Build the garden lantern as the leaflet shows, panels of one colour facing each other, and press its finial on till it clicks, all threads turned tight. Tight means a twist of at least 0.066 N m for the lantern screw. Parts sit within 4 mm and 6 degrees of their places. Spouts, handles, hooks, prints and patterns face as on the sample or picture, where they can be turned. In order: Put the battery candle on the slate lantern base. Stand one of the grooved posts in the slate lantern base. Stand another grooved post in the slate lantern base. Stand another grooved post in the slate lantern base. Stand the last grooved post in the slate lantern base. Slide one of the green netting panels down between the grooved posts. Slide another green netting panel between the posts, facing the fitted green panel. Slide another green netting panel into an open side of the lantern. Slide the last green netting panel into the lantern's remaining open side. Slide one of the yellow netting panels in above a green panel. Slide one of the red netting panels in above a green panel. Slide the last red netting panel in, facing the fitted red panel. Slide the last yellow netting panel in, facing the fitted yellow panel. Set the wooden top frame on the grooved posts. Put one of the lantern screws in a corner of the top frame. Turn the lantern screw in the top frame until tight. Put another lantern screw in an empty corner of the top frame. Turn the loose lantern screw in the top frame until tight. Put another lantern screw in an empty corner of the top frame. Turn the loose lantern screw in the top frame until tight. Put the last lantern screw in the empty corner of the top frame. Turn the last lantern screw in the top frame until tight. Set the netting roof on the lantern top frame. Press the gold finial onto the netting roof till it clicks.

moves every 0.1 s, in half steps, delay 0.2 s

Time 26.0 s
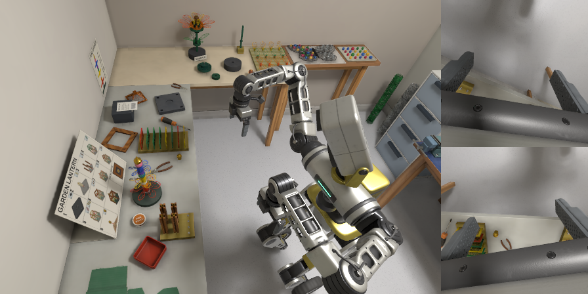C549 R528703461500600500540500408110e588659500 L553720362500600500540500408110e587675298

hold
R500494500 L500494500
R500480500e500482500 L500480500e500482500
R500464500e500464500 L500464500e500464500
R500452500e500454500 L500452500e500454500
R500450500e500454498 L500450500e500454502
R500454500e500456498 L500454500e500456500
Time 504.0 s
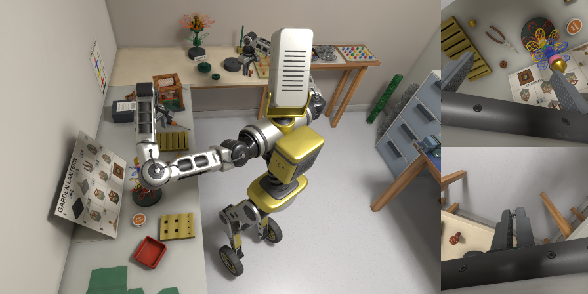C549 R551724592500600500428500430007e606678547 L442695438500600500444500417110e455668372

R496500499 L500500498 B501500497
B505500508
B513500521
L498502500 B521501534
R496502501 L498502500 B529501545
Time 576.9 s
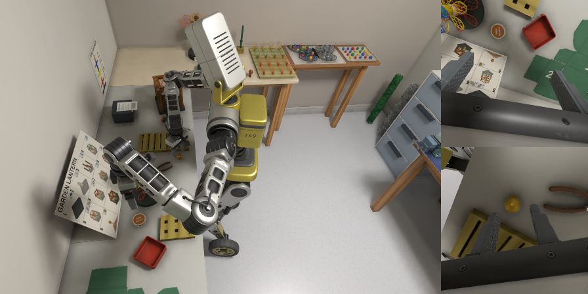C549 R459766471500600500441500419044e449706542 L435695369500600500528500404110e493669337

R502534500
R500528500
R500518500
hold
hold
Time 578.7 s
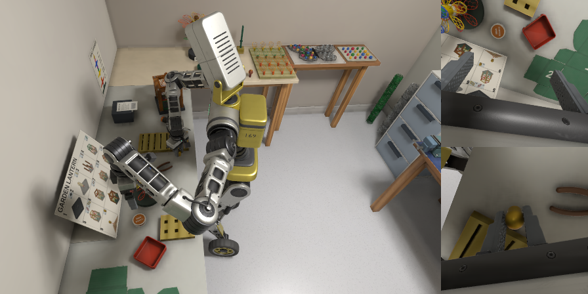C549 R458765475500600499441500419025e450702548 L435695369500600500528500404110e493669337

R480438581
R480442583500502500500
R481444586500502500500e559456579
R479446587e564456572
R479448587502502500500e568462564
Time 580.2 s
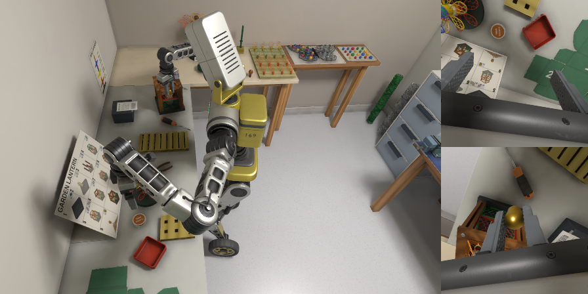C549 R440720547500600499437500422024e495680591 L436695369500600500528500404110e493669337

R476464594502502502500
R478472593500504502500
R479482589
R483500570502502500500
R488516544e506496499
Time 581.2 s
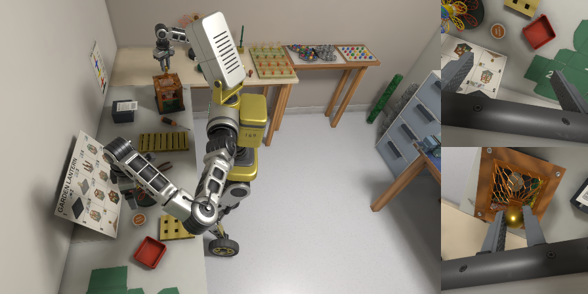C549 R433713579500600500435500424024e500679592 L436695369500600500528500404110e493669337

R500500498489500488500
R502502498483500481500
R503502497478500476500
R503500497477498472500
R503500495477498470500
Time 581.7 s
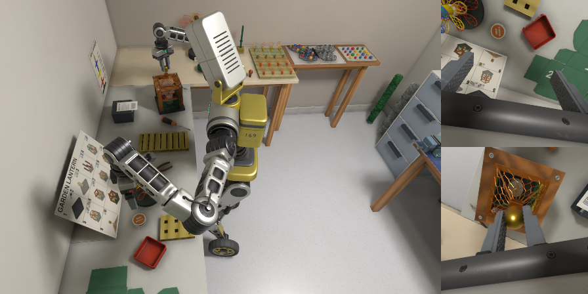C549 R433713578511599491435500424024e495679591 L435695369500600500528500404110e493669337

R501500496477500472500e463462484
R502498498478500476500e469448482
R502496500484500483500e478458485
R502498500491500488500e483474488
R500500500494500493500
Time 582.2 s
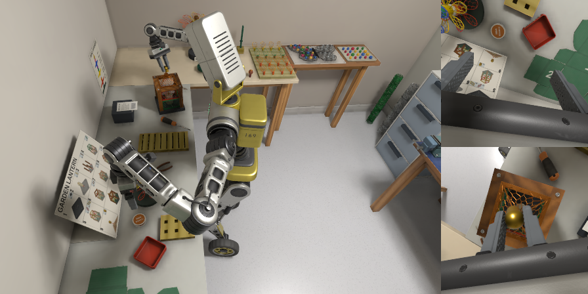C549 R433713577534589471435500424024e486670587 L435695369500600500528500404110e493669337

R500500500497500497500e493492495
R502502500497500497500e497494497
R500500500e495496497
R500500500500500498500e495494497
R500500500500500498500e495494497
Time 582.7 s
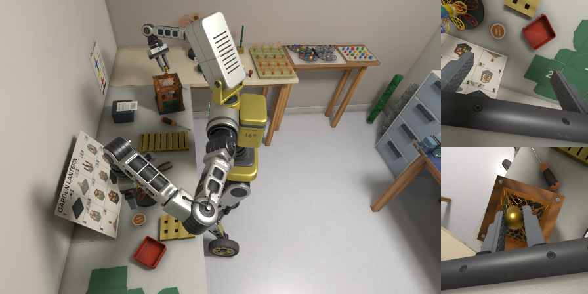C549 R434713577539586467435500424024e483668585 L436695369500600500528500404110e493669337

R500500500497500497500e495494495
Re495492495
R500500500498500498500
R500498500498500498500
hold
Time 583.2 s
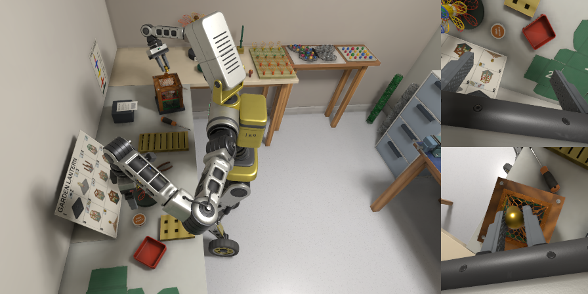C549 R434713577541584465435500424024e482666584 L435695369500600500528500404110e493669337

R500500500499500496500e497494495
R500500500497500497500e492490494
R500500500e493490495
R500500500498500498500
hold
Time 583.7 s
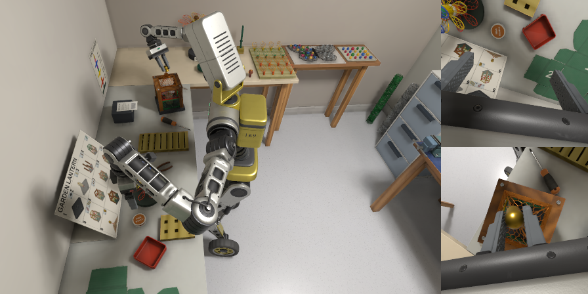C549 R434713577543583463435500424024e481665583 L435695369500600500528500404110e493669337

R500500500499500496500
Re492492494
R502500500498500498500
R500500500498500498500
R500500500497500497500e492494494
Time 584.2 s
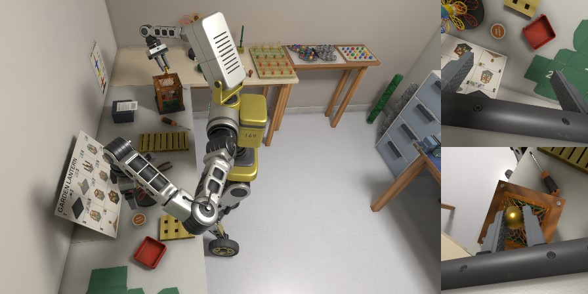C549 R434713577544581462435500424024e480664582 L435695369500600500528500404110e493669337

Re494490493
R500500500498500498500
R500500500498500498500e492494494
R500500500497500497500e492492492
Re492492494
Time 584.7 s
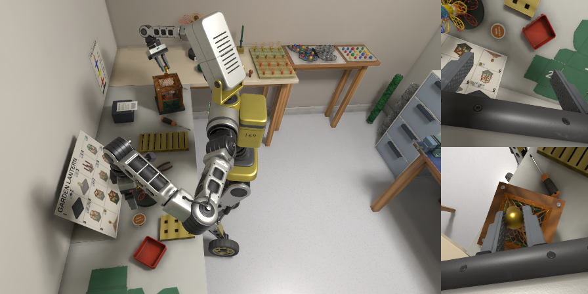C549 R434713577546579460435500424024e478662581 L436695369500600500528500404110e493669337

R500502500500500498500
R500502500500500498500
hold
hold
hold
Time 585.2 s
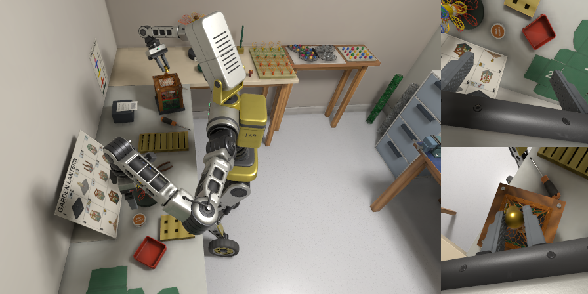C549 R434713577548578460435500424024e476662579 L435695369500600500528500404110e493669337

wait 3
R500500500503500503500
R500500500506500509500
R500500500509500510500
R500500500509500512500
R498500500509500512500e526502515
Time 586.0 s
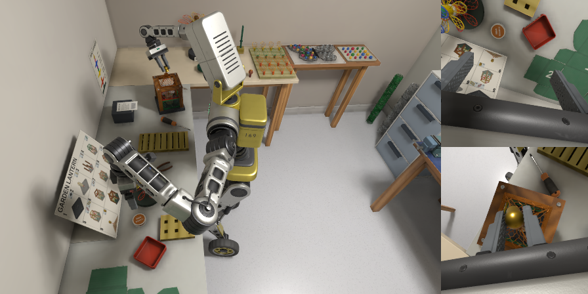C549 R434713577544582463435500424024e479660581 L436695369500600500528500404110e493669337

R498498502509500512500
R498500502510500510500
R500500502510500510500e524506513
R498500500509500512500
R498500502509500512500
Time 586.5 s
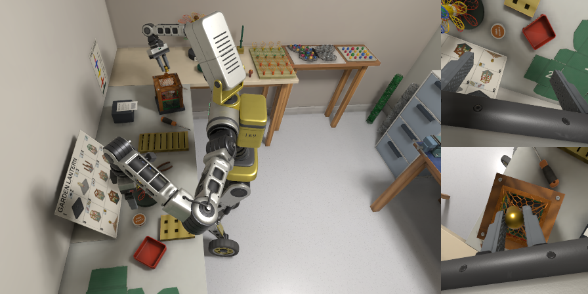C549 R433713578535589471435500424024e486661584 L435695369500600500528500404110e493669337

R498500502511500512500e521510512
R500500500510500510500
R500500502509500510500
R498500502509500512500e521512510
R498500500509502512500
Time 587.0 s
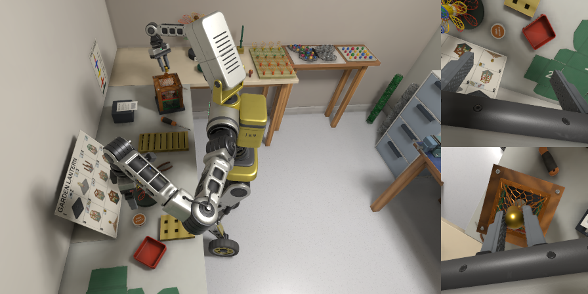C549 R433713578524595479435500424024e492663587 L435695369500600500528500404110e493669337

R498500502510502510500
R498500502511500512500
R498500500509500512500
R500500500509500510500
R498500502510500510500
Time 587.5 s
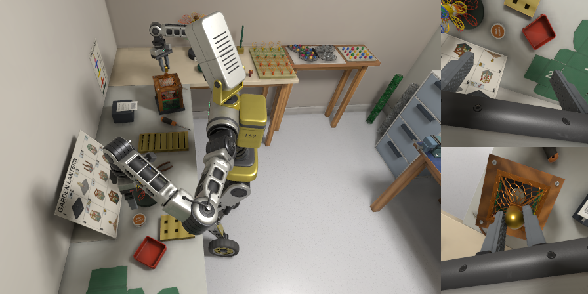C549 R433713578513598488435499424024e497665590 L435695369500600500528500404110e493669337

R498500502511500512500
R498500502509500512500
R498500500509500510500
R500500500508500508500
R500500500506500507500
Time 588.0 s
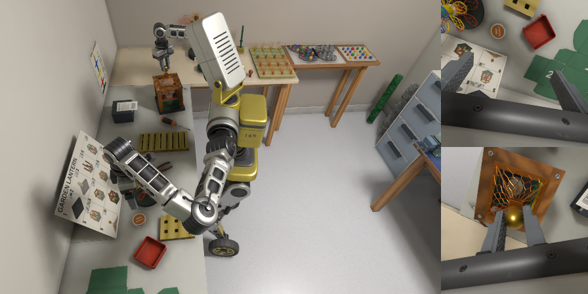C549 R432713579503600497435500424024e501668591 L436695369500600500528500404110e493669337

hold
hold
R500502500
R500506500
R500510502
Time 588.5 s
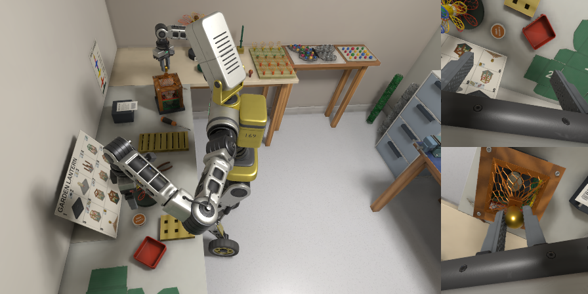C549 R432713579500600499435500424024e503669592 L435695369500600500528500404110e493669337

R502510502
R502510500
R500510500
R500510500
R500516500
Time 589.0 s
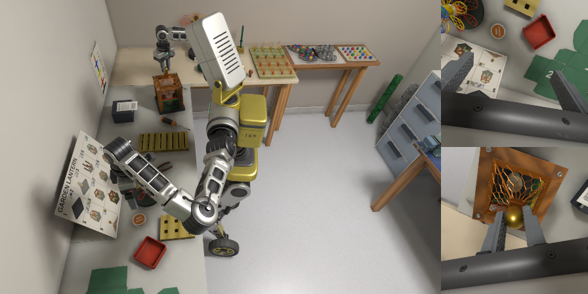C549 R432715579500600499435499424024e503670592 L436695369500600500528500404110e493669337

R500520500
R500524500e498516502
R500530500
R498518500
R500518500
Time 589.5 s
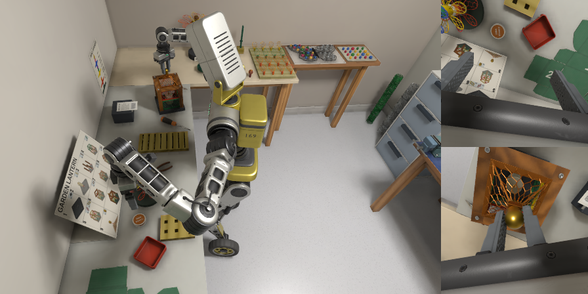C549 R432718579500600499435499424024e503672592 L436695369499600500528500404110e493669337

R500522502
R500528502
R500530500
R500532500
R500538500
